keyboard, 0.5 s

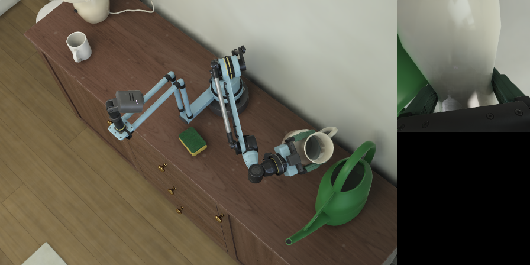R 178 1665 831, 90 11 43, -31 -55 78, 89. Camera 1909, -10 87 48, 99 11 0

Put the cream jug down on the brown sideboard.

> a38 f35 w24 k17 e7 l8 x10
